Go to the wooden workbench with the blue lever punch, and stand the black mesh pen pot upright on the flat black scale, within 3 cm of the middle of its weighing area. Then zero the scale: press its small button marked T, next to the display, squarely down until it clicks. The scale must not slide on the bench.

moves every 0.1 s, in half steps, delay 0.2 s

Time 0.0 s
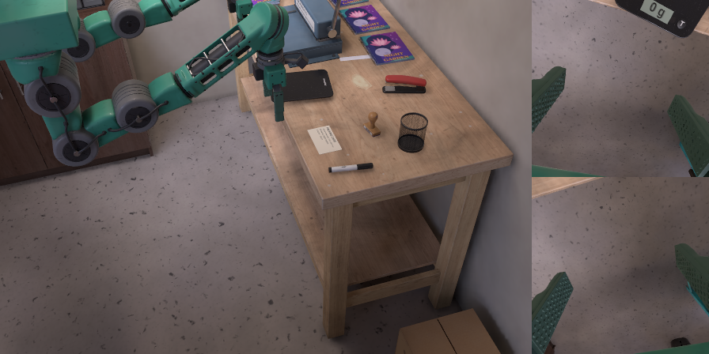C544 R490734554500600500526500403104e408707526 L466753676500600500526500403104e380711643

hold
B500500497
B502500491
B504499481
B505499472
B507499463
B509498454
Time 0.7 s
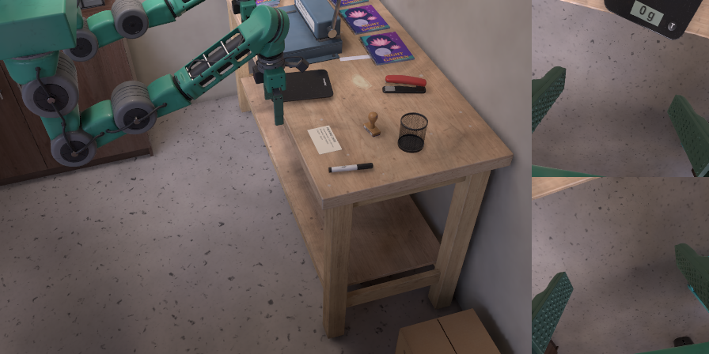C544 R491734549500600500522500402104e407707524 L472753672500600500522500402104e383711642

B510498446
B511498439
B512498433
B513497427
B514496424
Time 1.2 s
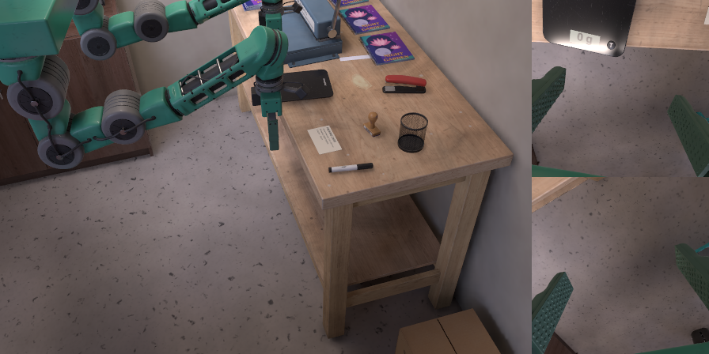C544 R489734523500600500503500400104e403707516 L494753648500600500503500400104e401711636

B515496421
B515497418
B515497417
B515497418
B515496420
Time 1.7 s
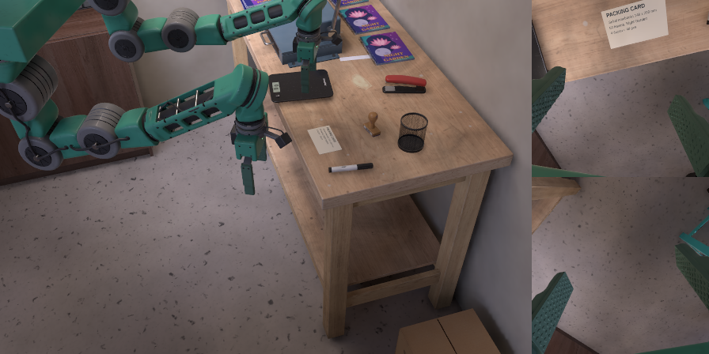C544 R478734485500600500474500404104e393707504 L519753603500600500474500404104e425711620

B514496421
B513497426
B512498431
B512498436
B511498442
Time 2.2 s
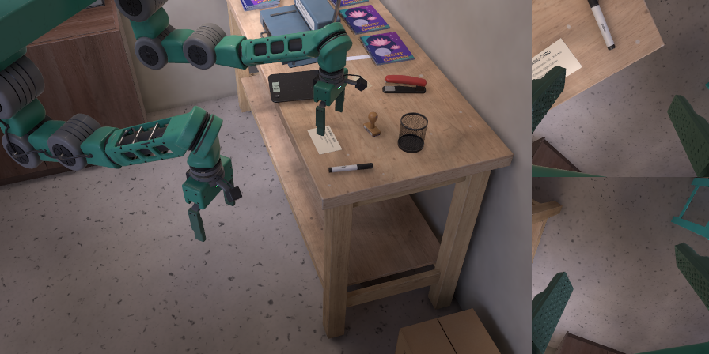C544 R456734453500600500447500415104e380707495 L529753554500600500447500415104e445711596

B509498450
B508498458
B506499467
B504499476
B502500485
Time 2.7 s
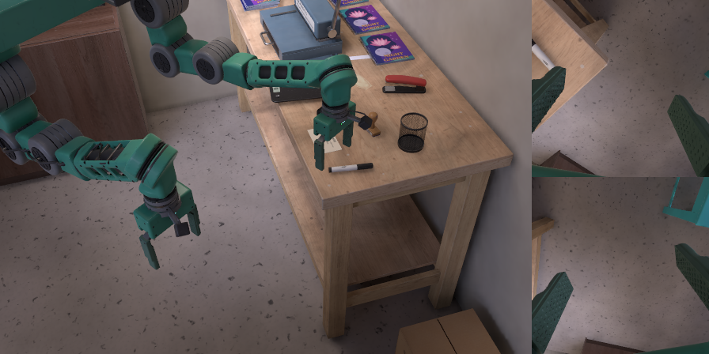C544 R437734436500600500432500427104e370707491 L528753521500600500432500427104e454711577

hold
hold
hold
hold
L501500503
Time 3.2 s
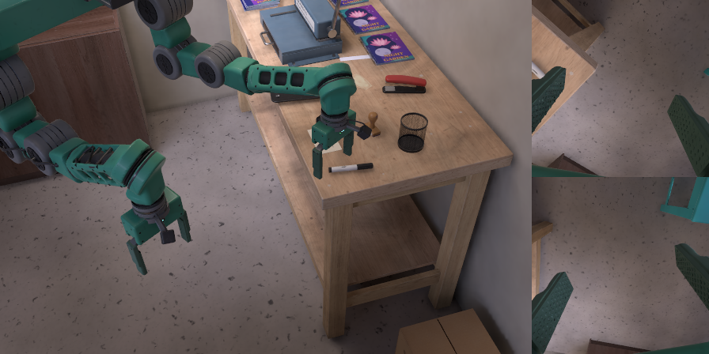C544 R433734433500600500429500429104e367707491 L527753515500600500429500429104e455711573

L511502517500498500500
L522504535499494497500
L536506559498488495500
L546508574497484494500
L554510587495478493500
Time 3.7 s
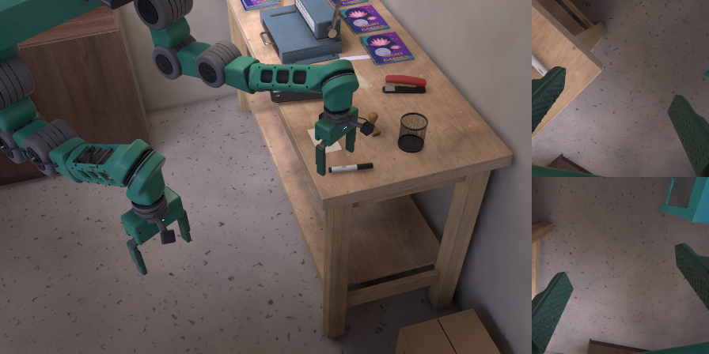C544 R433734433500600500429500429104e367707491 L530753520501600500431501428104e455711574

L561510596496474491500
L561510600497472489500e500516537
L563510601495470488500e501512535
L564510600495470488500
L564510600495468488500
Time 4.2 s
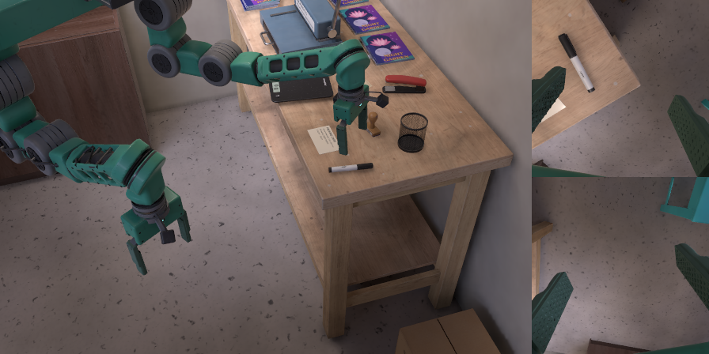C544 R433734433500600500429500429104e367707491 L545756543509600497448502415104e456717583

L564508600496468486500
L563510601494470485500
L564514600495472488500
L567518597495472488500e522506526
L567522585497476489500
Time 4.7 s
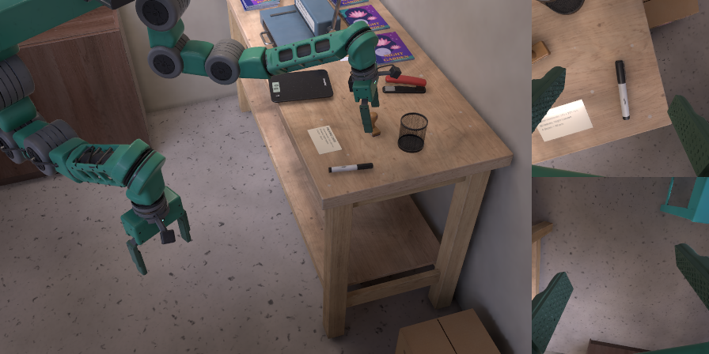C544 R433734433500600500429500429104e367707491 L561758569521598496474502404104e458721591

L563528576498480492500
L556532559498484492500
L550534542498488495500
L539536524
L531530510
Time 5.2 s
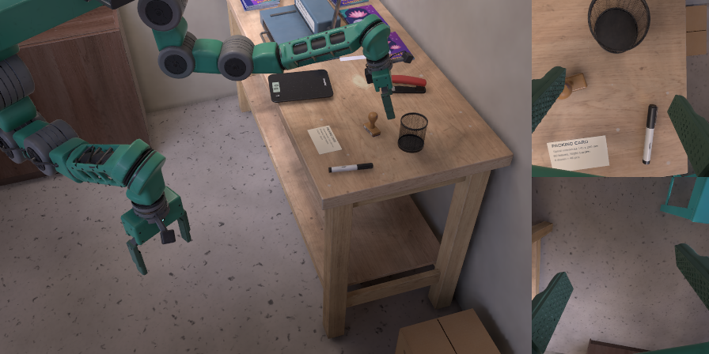C544 R433734433500600500429500429104e367707491 L577765589529596498492500400104e465722597

L518520501
hold
hold
hold
hold
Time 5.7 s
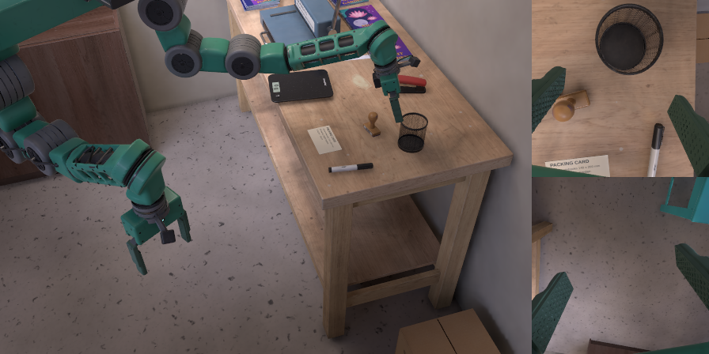C544 R433734433500600500429500429104e367707491 L582770591529596498494500400104e470722598

L510514499
L523532497
L535550494
L544558495
L546564496
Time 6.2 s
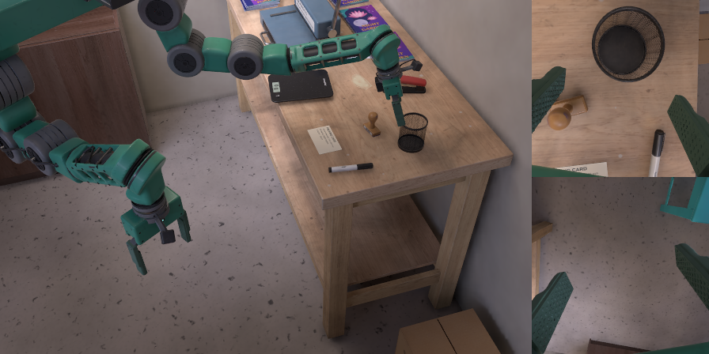C544 R433734433500600500429500429104e367707491 L585775591529596498494500400104e472722598

L543560497
L539552496499500497500
L533544498
L525532500
L519522499
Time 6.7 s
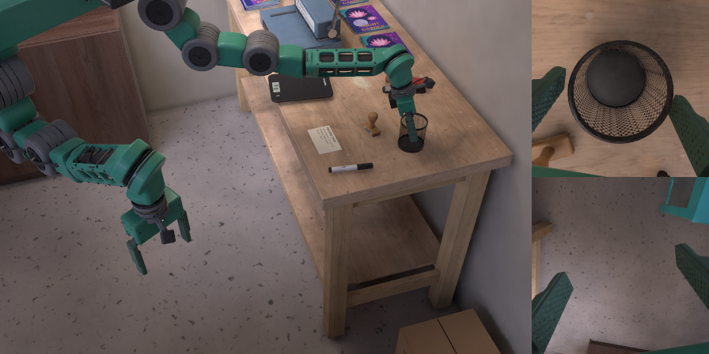C544 R433734433500600500429500429104e367707491 L596790590529596498494500400104e483719597

L510512499
hold
hold
L500500500500500500460
L500500500500500500460
